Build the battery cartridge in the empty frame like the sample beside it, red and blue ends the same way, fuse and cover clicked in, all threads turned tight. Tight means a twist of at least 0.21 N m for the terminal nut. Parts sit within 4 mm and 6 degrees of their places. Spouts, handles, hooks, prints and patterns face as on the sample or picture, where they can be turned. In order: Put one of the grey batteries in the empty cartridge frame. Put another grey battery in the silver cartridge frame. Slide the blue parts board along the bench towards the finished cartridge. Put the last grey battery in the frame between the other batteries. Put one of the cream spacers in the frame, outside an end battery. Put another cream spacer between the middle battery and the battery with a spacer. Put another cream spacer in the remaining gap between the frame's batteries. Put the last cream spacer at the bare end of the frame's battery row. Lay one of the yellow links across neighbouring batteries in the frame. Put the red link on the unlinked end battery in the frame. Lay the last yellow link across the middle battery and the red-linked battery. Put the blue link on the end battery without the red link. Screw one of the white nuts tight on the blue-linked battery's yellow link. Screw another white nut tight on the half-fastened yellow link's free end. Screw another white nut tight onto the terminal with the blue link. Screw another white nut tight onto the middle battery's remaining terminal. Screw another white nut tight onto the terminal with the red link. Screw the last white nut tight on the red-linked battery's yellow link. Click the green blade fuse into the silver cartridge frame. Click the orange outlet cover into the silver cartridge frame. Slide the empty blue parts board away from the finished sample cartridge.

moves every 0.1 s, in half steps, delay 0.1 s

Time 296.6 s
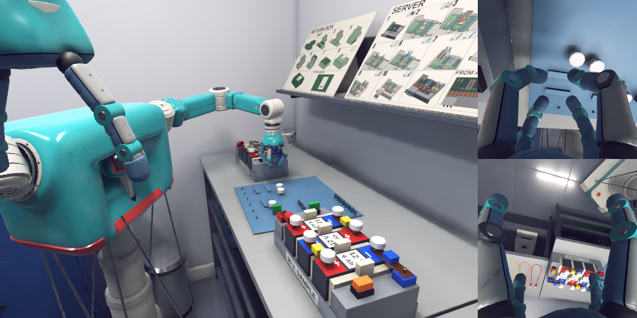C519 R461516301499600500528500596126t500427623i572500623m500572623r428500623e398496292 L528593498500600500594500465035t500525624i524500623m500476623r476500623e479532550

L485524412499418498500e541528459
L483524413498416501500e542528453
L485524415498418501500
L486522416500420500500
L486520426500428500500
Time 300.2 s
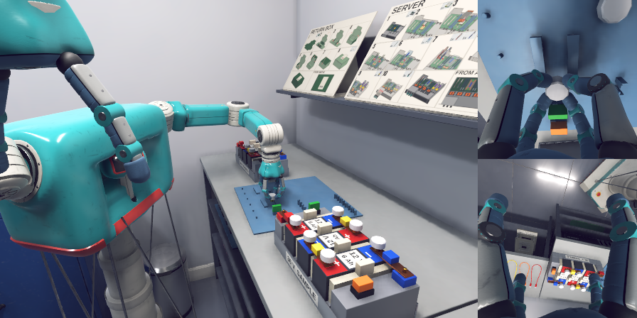C519 R461516301499600500528500596126t500427623i572500623m500572623r428500623e398496292 L522605463500600500561500579020t500517623i517500622m500483623r483500623e496545528

L507462595
L508462599
L508460599
L508460599
L508462599
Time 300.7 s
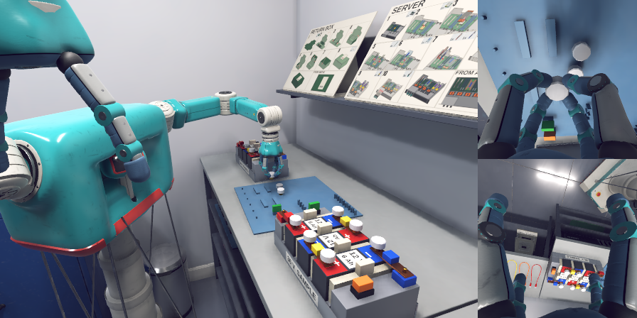C519 R461516301499600500528500596126t500427623i572500623m500572623r428500623e398496292 L525595488500600500561500579020t500517623i517500622m500483623r483500623e485536545

L508462599
L509460596
L509458596
L507460597
L508460599
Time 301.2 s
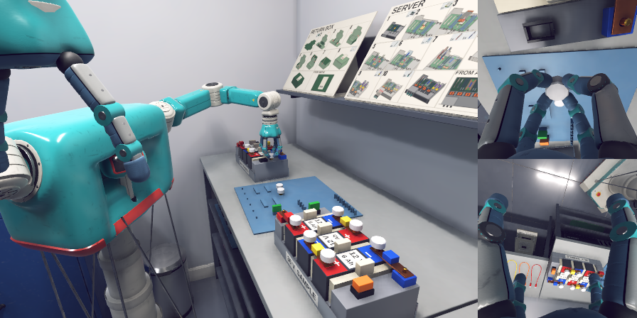C519 R461516301499600500528500596126t500427623i572500623m500572623r428500623e398496292 L528585514500600500561500579020t500517623i517500622m500483623r483500623e471527556

L508462599
L510470600e469474512
L508480602
L509490603
L507504603
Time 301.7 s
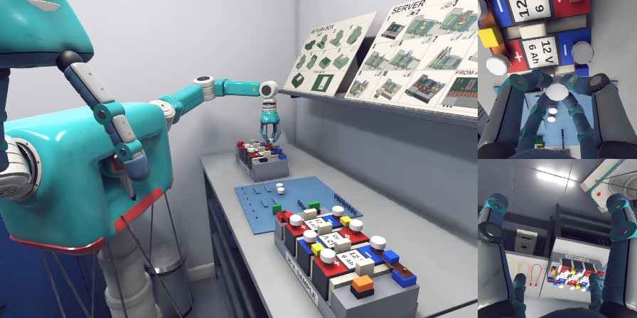C519 R461516301499600500528500596126t500427623i572500623m500572623r428500623e398496292 L530578541500600500561500579020t500517623i517500622m500483623r483500623e462520561

L509512596
L507518585
L504522559
L502522534
L500514516
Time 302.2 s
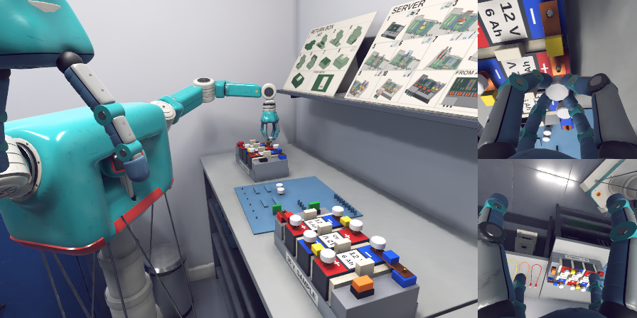C519 R461516301499600500528500596126t500427623i572500623m500572623r428500623e398496292 L533582562500600500561500579020t500517623i517500622m500483623r483500623e461522562

hold
hold
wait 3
L500498500
L500500500
L500502500m499517492
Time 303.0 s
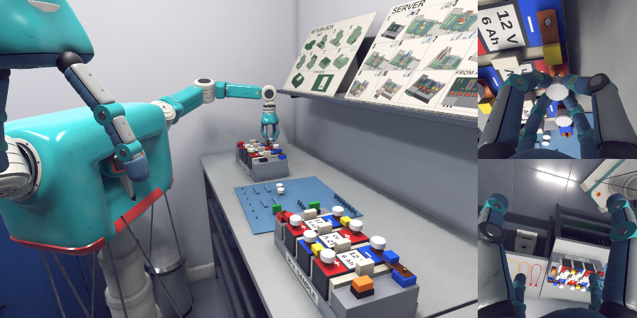C519 R461516301499600500528500596126t500427623i572500623m500572623r428500623e398496292 L533584563500600500561500579020t500517623i517500622m500483623r483500623e461523562

L498502501
L498504501
L498508501
L500510500
L498508501
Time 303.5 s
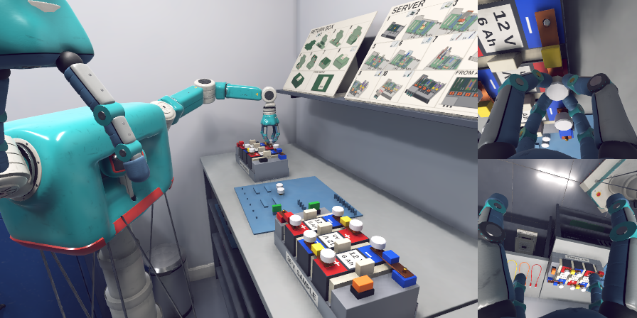C519 R461516301499600500528500596126t500427623i572500623m500572623r428500623e398496292 L533586563500600500561500579020t500517623i517500622m500483623r483500623e461523562

L498504501
L498498501t500487493i482500490m499520490r520500490
Lm499520490
Lm499520490
Lm499520490
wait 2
L500498500500544500500t500489495i485500492m499517492r516500492
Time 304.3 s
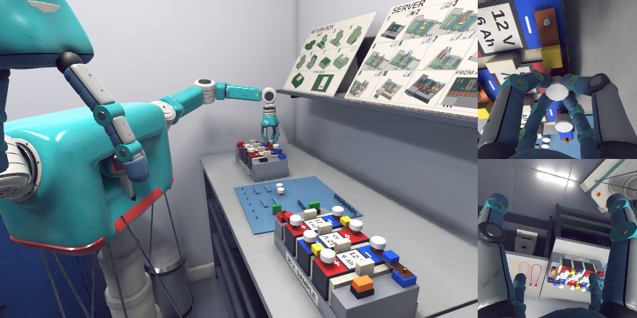C519 R461516301499600500528500596126t500427623i572500623m500572623r428500623e398496292 L533586563500600500561500579020t500516623i517500622m500483623r483500623e461523562

L500498500501586502500m499517492
L501498502500604500500m499517492
L501498502500604500500m499517492
L502498499500606500500t500488494i484500492m499518491r517500491
L502498499500606500500t500487493i482500490m499520489r520500489
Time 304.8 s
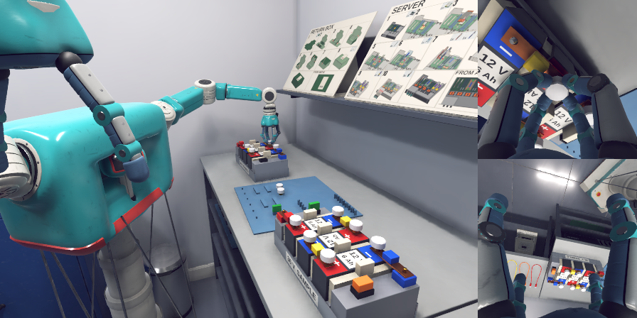C519 R461516301499600500528500596126t500427623i572500623m500572623r428500623e398496292 L533586563500600500597500523020t500516623i517500622m500483623r483500623e462524562

L502498499500606500500t500485492i480500489m499522488r522500488
L502498499500606500500i479500488m499523487r523500487
L502498499500606500500m499523487
L500498497499604498500m499523487
L500498497499604498500
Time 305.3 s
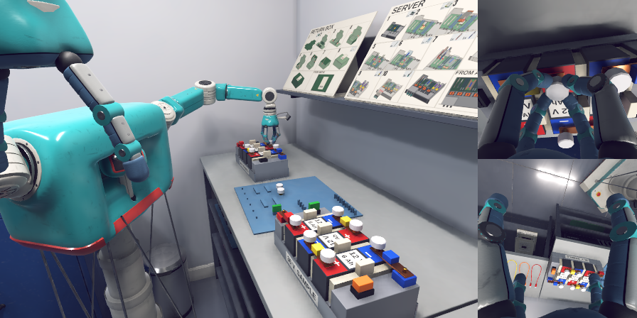C519 R461516301499600500528500596126t500427623i572500623m500572623r428500623e398496292 L533586563499600500574501432020t500516623i517500622m500483623r483500623e462525562

L500498497500606500500
L500498497500606500500t500486493i481500490m499521489r521500489
L500498497500606500500t500485492i479500488m499523487r523500487
L499498496500606500500m499523487
L499498496500606500500m499523487
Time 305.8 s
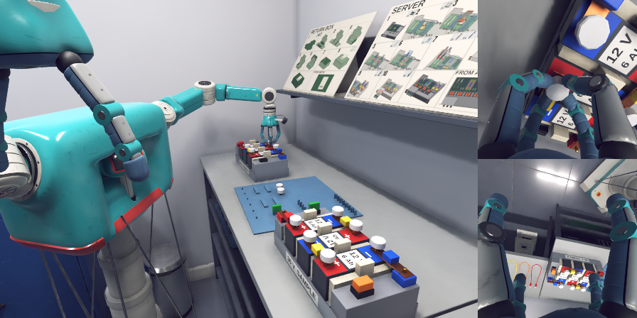C519 R461516302499600500528500596126t500427623i572500623m500572623r428500623e398496292 L533586563500600500487500401020t500516623i517500622m500483623r483500623e461525562

L499498496498606501500m499523487
L497498497498606501500m499523487e502494499
L497498497498606501500m499523487
L497498497500600500500m499523487
L497498497500564500500m499523487
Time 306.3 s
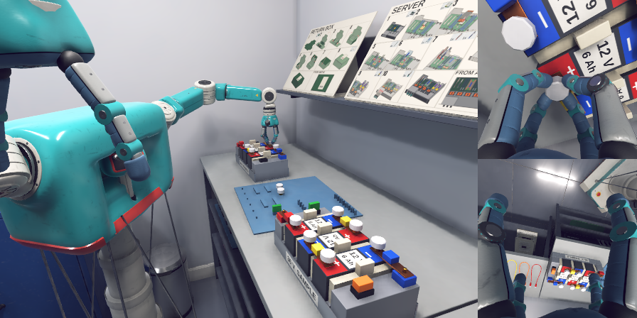C519 R461516302499600500528500596126t500427623i572500623m500572623r428500623e398496292 L533586563500600500411500455020t500516623i516500622m500483623r483500623e461524562

Lm498523487
Lm498523487
Lm498523487
Lt500488494i484500492m499518491r518500491
Lt500496498i494500497m500506497r506500497
Lt500501500i501500500m500499500r499500500
Lt500502500i502500500m500498500r498500500
L497498497498490501500t500503500i503500500m500497500r497500500
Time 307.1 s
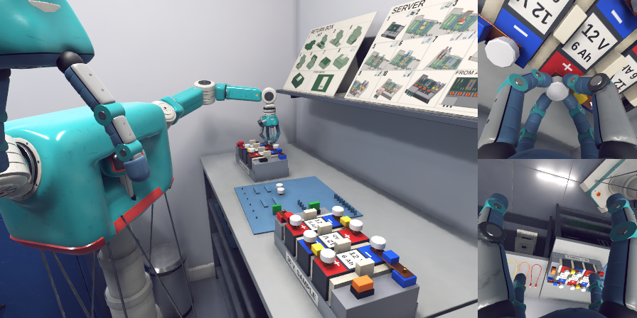C519 R461516301499600500528500596126t500427623i572500623m500572623r428500623e398496292 L533586563500600501402500482023t500517623i518500623m500481624r481500624e461525562

L499500498497450500500t500504500i504500500m500496500r497500500
L500500500499408498500t500504500m500496499r496500499
L500498503500386500500t500503500i503500500
L500498503500382500500t500502500m500499500r498500500
L498498501500380500500
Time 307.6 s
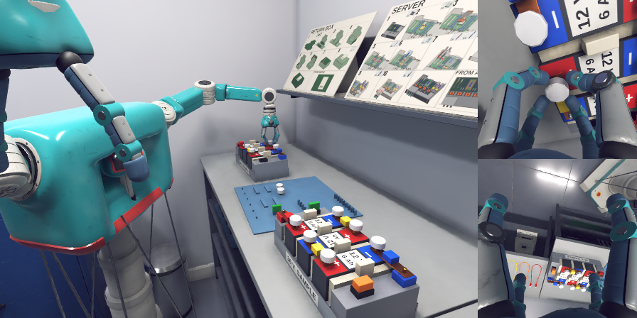C519 R461516301499600500528500596126t500427623i572500623m500572623r428500623e398496292 L533586563500600500434500424032t500522623i522500623m500477623r477500623e461525562

L498498501500380500500
L498498501500380500500i501500501r501500500
L500498500500380500500
L500498500500380500500
L500498500502380499500
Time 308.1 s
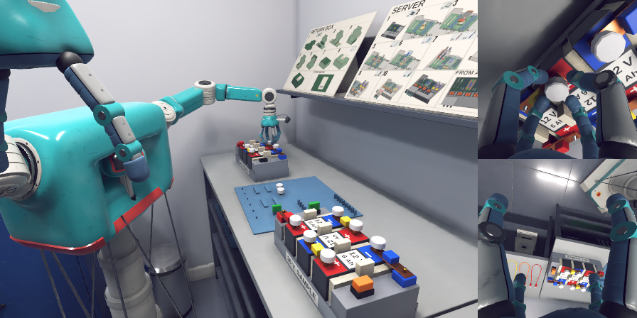C519 R461516301499600500528500596126t500427623i572500623m500572623r428500623e398496292 L533587563500600500538500407033t500523623i523500623m500477623r477500623e462525562

L498498501502380499500
L498496501500380500500
L498498501500380500500
L499498498500380500500
L499498498500380500500
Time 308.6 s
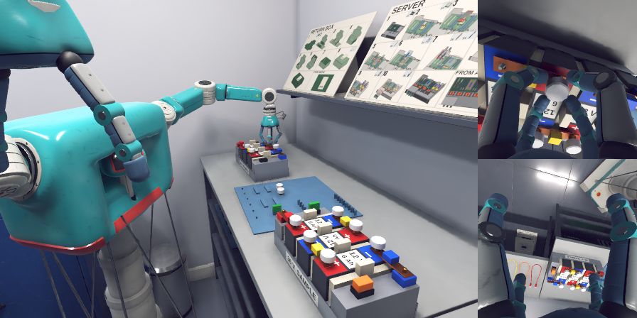C519 R461516301499600500528500596126t500427623i572500623m500572623r428500623e398496292 L533587563500600500600500492033t500523623i523500623m500477623r477500623e462525562

L498498501500380500500
L498498501500380500500e500492497
L500498500500380500500i501500500
L500496500502382499500
L498498501500382500500
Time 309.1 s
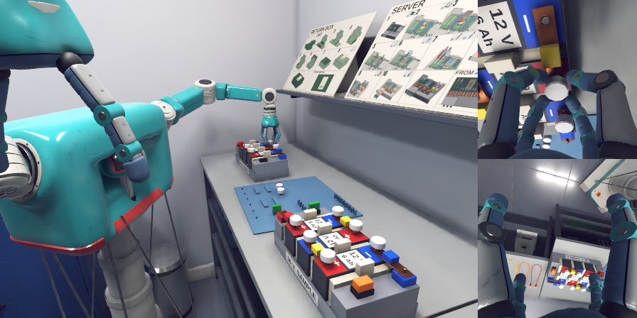C519 R461516301499600500528500596126t500427623i572500623m500572623r428500623e398496292 L533587563500600500553500585033t500523623i523500623m500477623r477500623e462524561

L497498500500380500500
L497498500500380500500
L498498501500380500500
L498498501500380500500
L498498501500380500500
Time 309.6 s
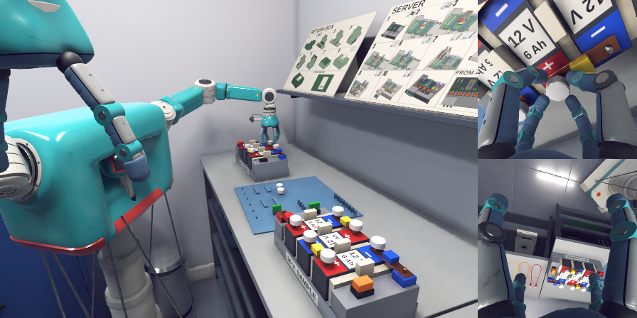C519 R461516301499600500528500596126t500427623i572500623m500572623r428500623e398496292 L533587563500600500448500586032t500522623i524500623m500477623r477500623e462524562

L500498500500388500500
L500496500500428500500
hold
hold
hold
